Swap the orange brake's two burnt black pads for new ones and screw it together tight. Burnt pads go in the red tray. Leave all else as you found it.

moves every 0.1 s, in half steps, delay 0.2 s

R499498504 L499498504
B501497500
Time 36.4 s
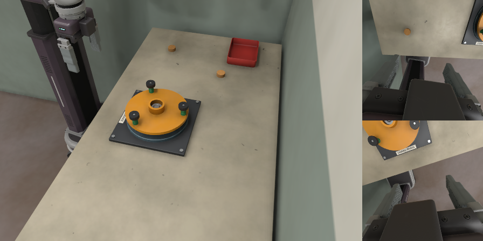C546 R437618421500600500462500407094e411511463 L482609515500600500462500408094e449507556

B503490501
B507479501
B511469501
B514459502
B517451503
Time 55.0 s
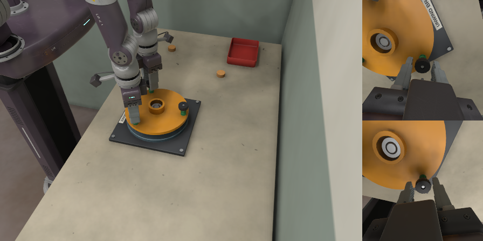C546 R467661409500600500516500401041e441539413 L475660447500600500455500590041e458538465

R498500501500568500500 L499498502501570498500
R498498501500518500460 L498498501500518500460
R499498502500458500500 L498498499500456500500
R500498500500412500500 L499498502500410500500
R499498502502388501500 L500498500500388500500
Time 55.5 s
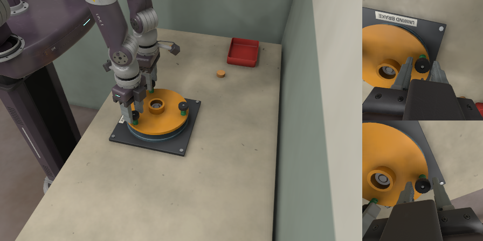C546 R466661409499600500448499414039e441539413 L475660447500600500525500597041e458538465

R499498502502384501500 L500498500500384500500
R499498502502384501500 L500498500500384500500
R499498502502384501500 L499498502499384502500
R499498502502384501500 L499498502499384502500
R499498504502384501500 L499498502500384500500
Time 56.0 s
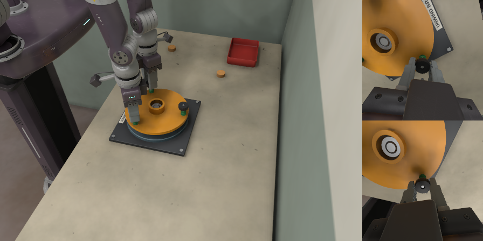C546 R467661409499600499527499404031e441539413 L475660447500600500446500584030e458538465

R499498504502384501500 L498498501500384500500
R499500504502386501500 L498500501499384502500
R497500503501386502500 L498500501499386502500
R497500503501384502500 L498500501499386502500
R497500503501384502500 L498500501499384502500
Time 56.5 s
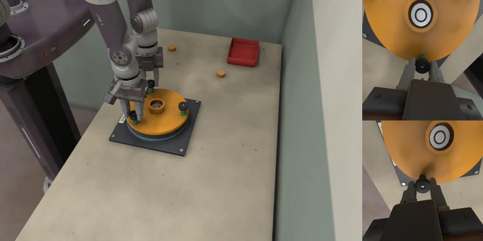C546 R467661409500600499597499476031e441538413 L475660447500600500400500495030e458538465

R497500503501384502500 L496500501499384502500
R497500503501386502500 L496500501498384501500
R497500503501392502500 L496500501498390501500
R495500503499430502500 L496500501498430501500
L496500501498472501500
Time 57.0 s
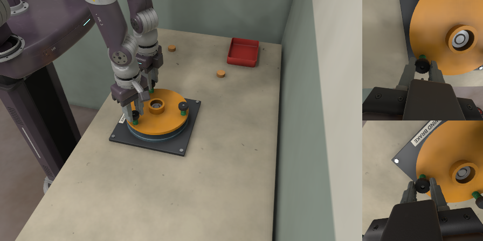C546 R467661409500600500562500578031e441538413 L476660447500600500463500407030e458538465

R495500503499496502500
hold
hold
R495500503499548502510 L496500501498548499510
R495500503500594500500 L496500501498594499500
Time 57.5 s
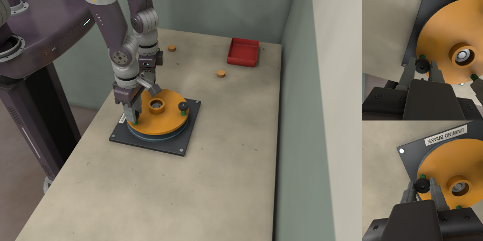C546 R467661409500600500535500594031e441538413 L476660447500600500494500400030e458538465

R498498501500614500500 L496498499498614499500
R498498501499616502500 L498498499500616500500
R499498502498616501500 L499500502500616500500
R498500501498614499500 L499500502500616500500
R498498499498616499500 L498498501500616500500
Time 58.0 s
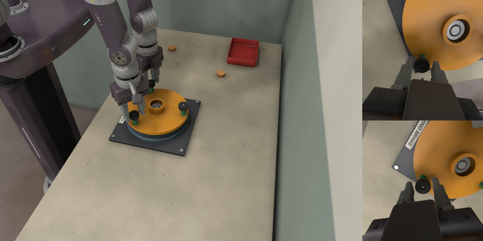C546 R467661409500600500584500555041e441539413 L475660447500600499436500423040e458538465

R498498499500616500500 L498498501501616498500
R499498502500616500500 L498498501501616498500
R499498502498616499500 L498498499501616498500
R499498502498614499500 L500498500500614500500
R498498501500614500500 L499498502500614500500
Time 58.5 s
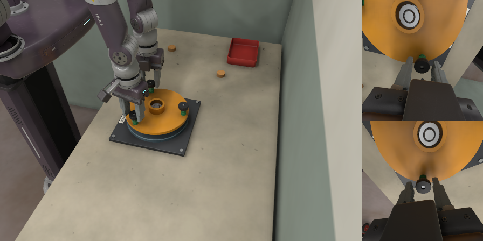C546 R467661409500600500584500446041e441539413 L475661447500600500404500528040e458539465

R498498501500614500500 L498498501500614500500
R498498499498616499500 L498498501498616499500
R500500500498616499500 L498498501498616499500
R499500502500608500500 L499498502501608498500
R498498501500568500500 L499500502501568498500
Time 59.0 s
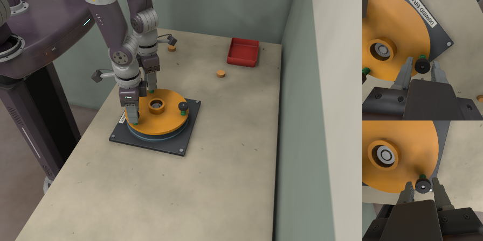C546 R467661409499600500506500400041e441539413 L475660447500600500465500594040e458539465

R498498501500518500460 L498500501500518500460
R498498501501458498500 L498498501500458500500
R498498501501412498500 L498498499500412500500
R498498501500388500500 L498498499500388500500
R498498501502382501500 L498498499500382500500
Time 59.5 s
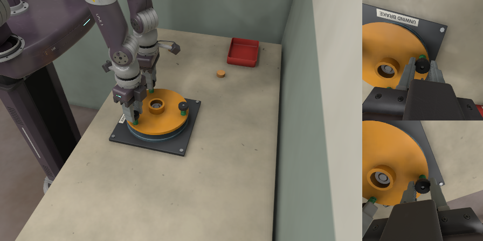C546 R467661409499600500451499413031e441539413 L475661447500600500521500598030e458539465

R498498501502384501500 L498498499500384500500
R498498501502386501500 L498498501500384500500
R498500501502384501500 L498498501499384502500
R498500501502384501500 L498498501499384502500
R498500501501384502500 L498498501500384500500
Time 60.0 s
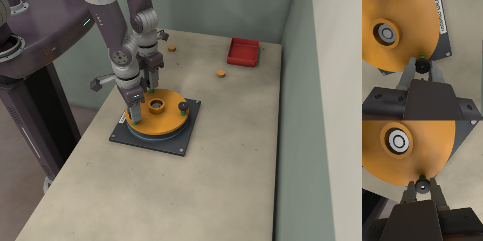C546 R467661409500600500556500417031e441539413 L475661447500600500422500563030e458539465

R498500501499384502500 L498498501500384500500
R498500501499386502500 L498498501499386502500
R498500501501384502500 L498498501499384502500
R498500501501384502500 L498498501499384502500
R498500501499384502500 L496498501499384502500
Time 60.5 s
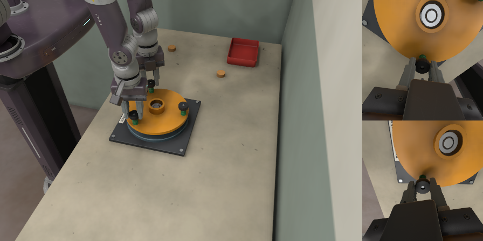C546 R467661409500600499600500506031e441539413 L475660447500600500406500465030e458539465

R498500501500384500500 L496498501499384502500
R498500501500392500500 L496500501499392502500
R498500501500430500500 L496500501498430501500
R498500501500472500500 L496500501498472501500
hold
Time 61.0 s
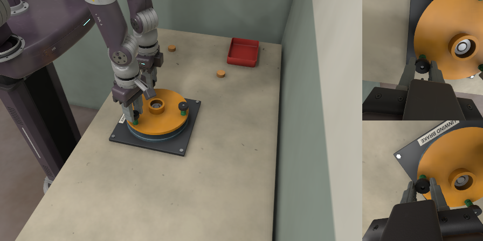C546 R467661409500600500546500589031e441539413 L475660447500600500482500402030e458539465

hold
R498500501500548500510 L496500501500548500511
R498500501500594500500 L496500501500594500500
R498500501500616500500 L498498499498616501500
R499498502500616500500 L500498500498614501500
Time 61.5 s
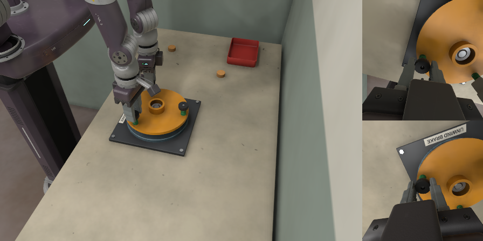C546 R467661409500600500545500589041e441539413 L475661447500600500483500401041e457539465

R499498502500616500500e498500499 L500498500500614500500e505498495
R499498502498614499500 L498498501501616498500
R498498499498616499500 L498498501501616498500
R498498501500616500500 L498498501500616500500
R498498501500616500500 L500498500500616500500
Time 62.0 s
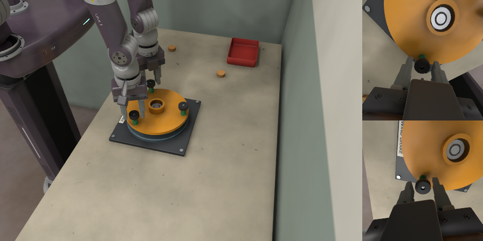C546 R467661409500600500600500506041e441539413 L475660447500600500406500465041e458538465

R498498501500616500500 L500500500498616499500
R498500501500616500500 L498500501499616498500
R498500501500614500500 L498498501501616498500
R498498501500616500500 L498498501501616498500
R498498499498616499500 L499498502500616500500
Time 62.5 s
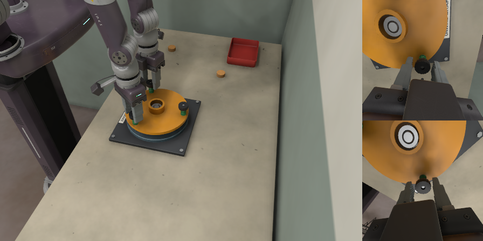C546 R467661409500600500555500416041e440539413 L475661447500600499423500564041e458539465

R500498500498616499500 L499498502500614500500
R499498502500608500500 L498498501500608500500
R498498501500568500500 L498498501500568500500
R498498501500520500460 L498498501500520500460
R499498502500458500500 L498498499500458500500
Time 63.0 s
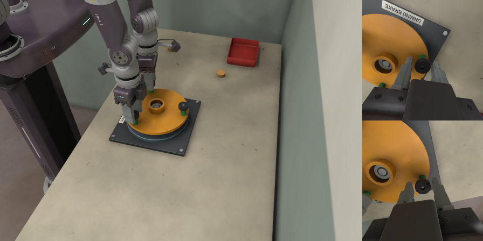C546 R467661409500600499465499406041e440539413 L475661447500600500506500600041e458539465

R499498502502410501500 L498500499498410499500
R499498502502388501500 L498500499500388500500
R499498502502384501500 L498500499500384500500
R499498502502384501500 L498500499500382500500
R499498502502384501500 L498500501500382500500
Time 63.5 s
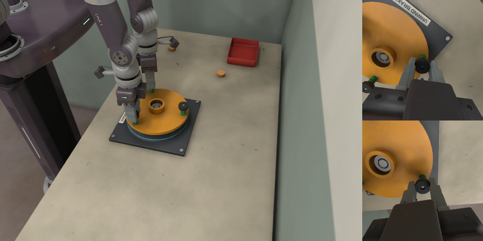C546 R467661409500600500496500400030e440539413 L475660447500600500475500597031e458539465

R499498502502384501500 L498500501500384500500
R499500502502382501500 L498500501499384502500
R497500503502384501500 L498500501499384502500
R497500503502384501500 L498500501499384502500
R497500503501386502500 L498500501499384502500
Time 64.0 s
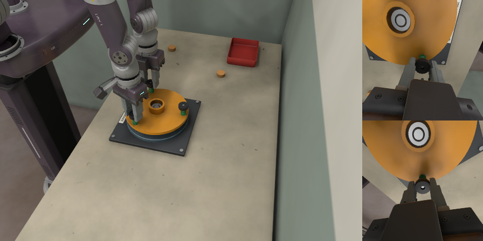C546 R467661409500600499585500447030e440539413 L475660447500600500404500527031e458539465

R497500503501384502500 L498500501499384502500
R497500503501384502500 L498500501499384502500
R497500503499384502500 L496500501499384502500
R497500503500386500500 L496500501498384501500
R497500503499392502500 L496500501498392501500
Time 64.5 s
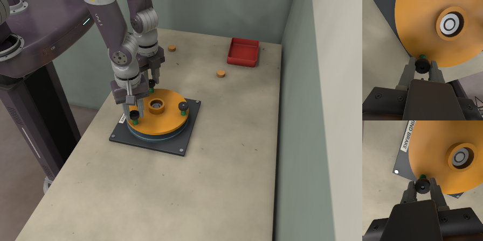C546 R467661409500600500588500547030e440539413 L475660447500600500429500430031e458539465

R497500503499430502500 L496500501498430501500
R495500503500472500500
hold
hold
R495500503500548500511 L496500501499546502510
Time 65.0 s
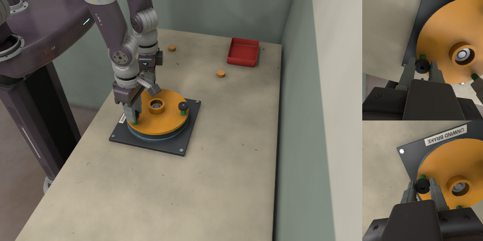C546 R467661409500600499536500593030e440539413 L475660447500600500493500400031e458538465

R495500503500594500500 L496500501500592500500
R497500503500616500500 L496500501498616499500
R499498502500616500500 L498498499498616499500
R500498500500618500500 L500498500500616500500
R498498499500616500500 L500500500500616500500
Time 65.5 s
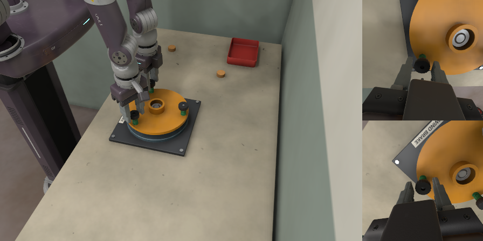C546 R467661409500600500577500564041e440539413 L475660447500600500445500417041e458539465

R498498499498614499500 L499500502500616500500
R498498501498616499500 L498498501500616500500
R499498502500616500500 L498498501501614498500
R499500502500616500500 L498498499499616498500
R498500501500614500500 L500498500500616500500
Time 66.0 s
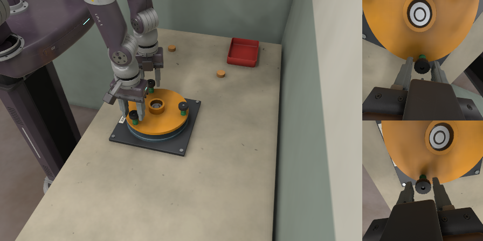C546 R467661409500600499597500475041e440539413 L475661447500600500400500496041e458539465

R498498501500614500500 L499498502500614500500
R498498499500614500500 L499498502500614500500
R500498500498614499500 L498498501499614498500
R499498502498616499500 L498498501499616498500
R498498501500608500500 L498500501500608500500
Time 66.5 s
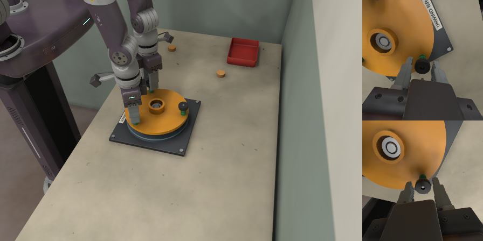C546 R467661409500600500517500401041e440539413 L475661447499600500455500589041e458539466

R498498501500570500500 L498500501500570500500
R498498501500520500460 L498498501500520500460
R499498502500458500500 L499498502500458500500
R498498501500410500500 L499498502500410500500
R498498501502386501500 L500498500500386500500
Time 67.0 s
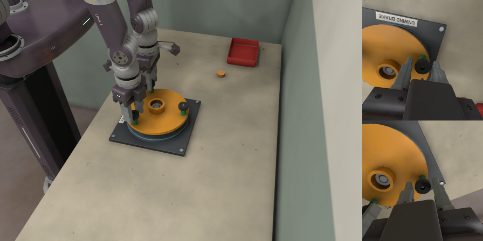C546 R467661409500600500448499415030e440539413 L475661447500600500525501597039e457539466

R498500501502384501500 L500498500500384500500
R498500501500386500500 L500498500500386500500
R498500501502386501500 L499498502500384500500
R498500501502382501500 L499498502500382500500
R498500501502384501500 L498498501499384502500
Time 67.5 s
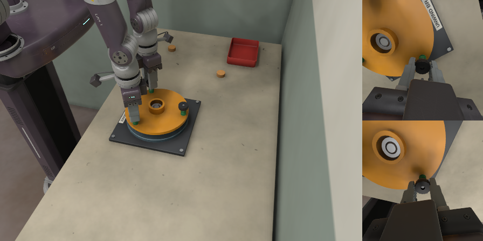C546 R467661409500600499527499404030e440539413 L475660447500600499446500584031e457539466

R498500501502384501500 L498498501499386502500
R497500503501384502500 L498500501499384502500
R497500503501386502500 L498500501499384502500
R497500503501384502500 L498500501499384502500
R497500503501384502500 L498500501499384502500
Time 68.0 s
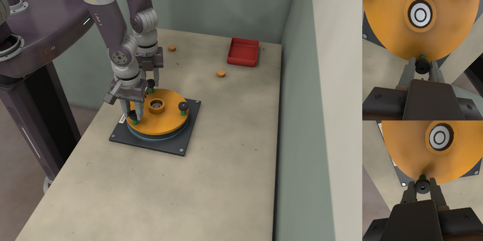C546 R467661409500600499599500486030e440539413 L475660447500600500401500485031e457539466

R497500503501386502500 L496500501499384502500
R497500503499384502500 L496500501498384501500
R497500503499390502500 L496500501498392501500
R497500503499430502500 L496500501498430501500
hold
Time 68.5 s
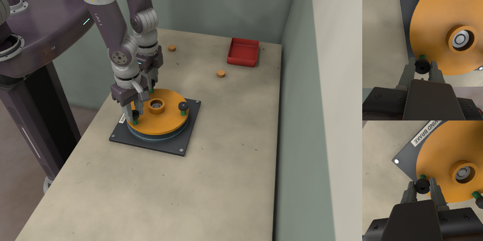C546 R467661409500600500562500578030e440539413 L476660447501600500463500407031e457539465

R497500503499496502500 L496500501498494501500
hold
hold
R496500501499546502511 L496500501498546501510
R496500501499590502500 L496500501498592501500
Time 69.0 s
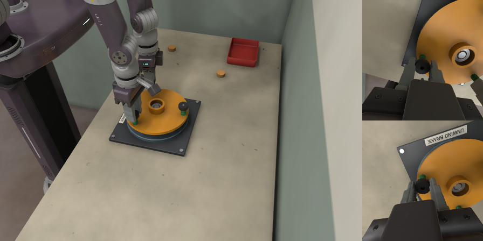C546 R467661409500600500535500594030e440539413 L476660447500600500494500400031e457539466

R498500501500612500500 L498498499498612499500
R499498502498614499500 L498498499500612500500
R499498502498614499500 L498498499500614500500
R499498502500612500500 L498500501500612500500
R499498502500612500500 L499498502499612498500
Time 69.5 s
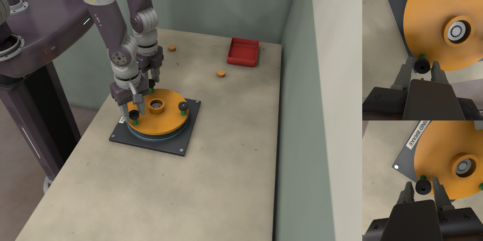C546 R466661409500600500588500548041e440539413 L475660447500600500430500429041e457539466

R498498499500612500500 L500498500501612498500
R498498501500612500500 L498498501500612500500
R498498501500612500500 L498500501500612500500
R498500501498612499500 L499500502501612498500
R498500501498612499500 L500498500501612498500
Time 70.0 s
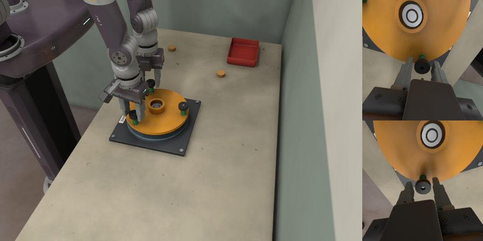C546 R467661409500600500591500459041e440539413 L475660447500600500401500512041e457539466

R499498502500612500500 L498498501500612500500
R500498500500612500500 L498498501500612500500
R498498499500612500500 L498498501498612499500
R498498501500612500500 L498498499498612499500
R498498501500610500500 L499498502501610498500
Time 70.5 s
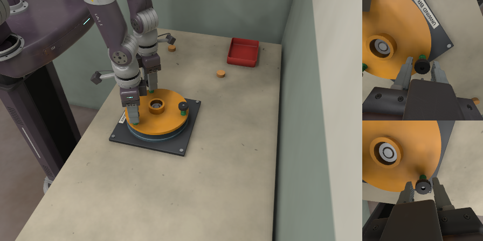C546 R467661409500600500504500400041e440539413 L475661447500600500467500594041e457539466

R498500501500604500500 L499498502501604498500
R498500501500566500500 L498498501500566500500
R498498501500520500460 L498498499500520500460
R499498502500460500500 L498500499500460500500
R499498502500414500500 L498500501498414499500
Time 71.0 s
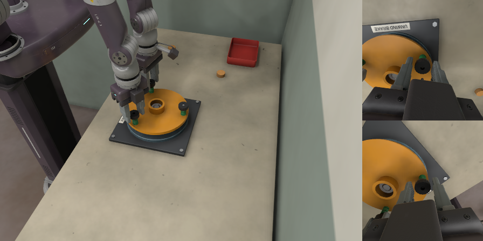C546 R467661409500600500427500432041e440539413 L475660447500600500550500587041e457539466

R498498501500392500500 L498500499498390499500
R498498501500384500500 L498500499499384502500
R498498501500386500500 L498500499499384502500
R498498501502388501500 L498500499500386500500
R498498501502388501500 L498500499500386500500
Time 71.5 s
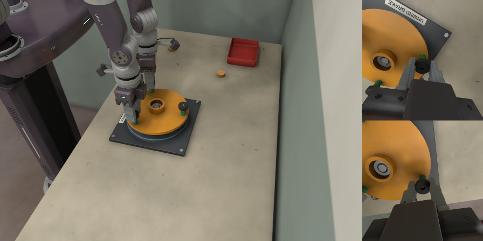C546 R467661409500600499484499401030e440539413 L475660447500600500487500599031e457539466

R498500501502388501500 L498500499500386500500
R498500501502388501500 L498500501500386500500
R498500501502388501500 L498500501499386502500
R497500503501388502500 L498500501499386502500
R497500503499388502500 L498500501500388500500
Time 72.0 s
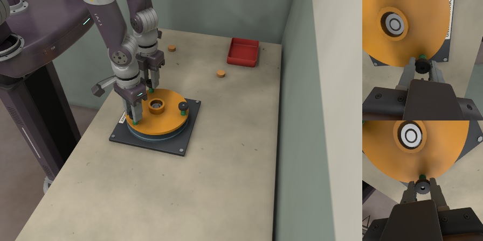C546 R467661409500600499576499435030e440539413 L475660447500600500409500541031e457539466

R497500503499388502500 L498500501499388502500
R497500503501388502500 L498500501498388501500
R497500503501388502500 L498500501500388500500
R497500503499388502500 L498500501499388502500
R497500503500388500500 L496500501498388501500
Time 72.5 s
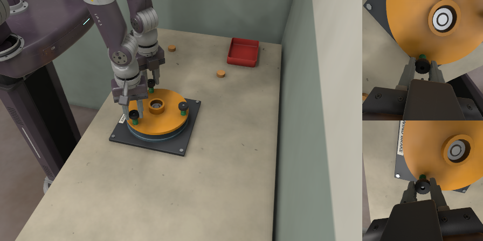C546 R467661409500600499598500520030e440539413 L475660447500600500412500452031e457539466

R497500503499394502500 L496500501500394500500
R497500503499432502500 L496500501499432502500
L496500499498472501500
R497500503500496500500
hold
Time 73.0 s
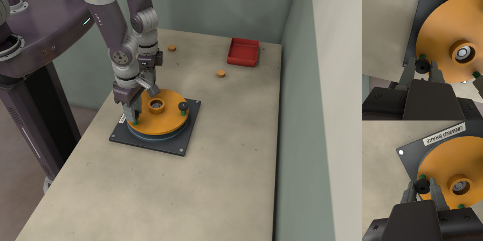C546 R467661409500600499540501592030e440539413 L475660447500600500489500401031e457539466

hold
R497500503500542500511 L496500501498544499510
R497500503500584500500 L496500501498586499500
R498500501500606500500 L498500499500606500500
R500498500498606499500 L500498500500604500500
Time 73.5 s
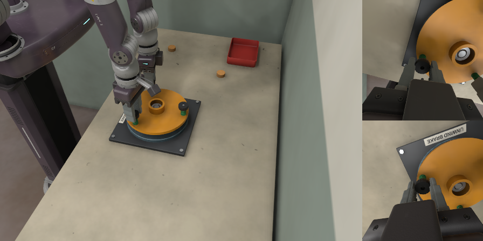C546 R467661409500600500544500590032e440539413 L475660447500600500484500401041e457539466

R500498500498606499500 L500498500500604500500
R499498502500606500500 L499498502500604500500
R498498501500604500500 L498500501500604500500
R498498501500604500500 L498500501498606499500
R498498501498604499500 L498498501498606499500
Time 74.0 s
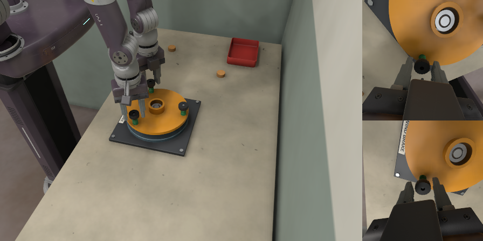C546 R467661409500600500599500516041e440539413 L475660447500600500411500455041e457539466

R498498501498606499500 L499498502501606498500
R498500501500606500500 L499498502501604498500
R498500499500606500500 L498500501501606498500
R498498499500604500500 L498498499500604500500
R498498501500602500500 L498498499500604500500
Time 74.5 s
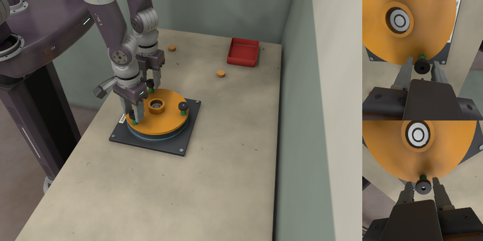C546 R467661409500600500571500429041e440539413 L475661447500600500412500547041e457539466

R498498501500604500500 L499498502500606500500
R499500502498606499500 L498500501499606498500
R499498502498604499500 L498498501499604498500
R498498501500598500500 L498498501500598500500
R498498501500564500500 L499498502500562500500
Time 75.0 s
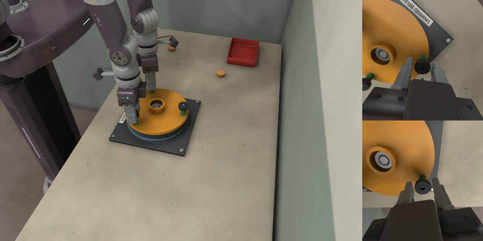C546 R467661409500600500484500401041e440539413 L475661447500600500487500599041e457539466

R498500501500518500460 L500500500500516500460
R499498502500462500500 L498498501500462500500
R498498501500418500500 L498498499500420500500
R498498499500398500500 L498498499500398500500
R498498499502396501500 L498498499500394500500
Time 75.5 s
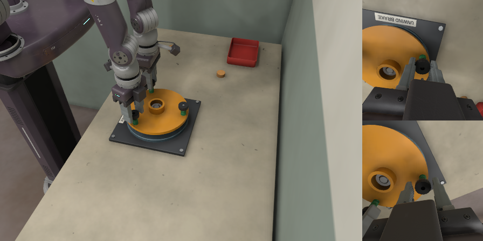C546 R467661409500600500451499413041e440539413 L475661447500600500522500598030e457539466

R498498499502396501500 L498498499500394500500
R498500501500396500500 L498498499500396500500
R498500501500396500500 L498498501499396502500
R498500501500396500500 L498498501499396502500
R498500501500394500500 L498498501499396502500
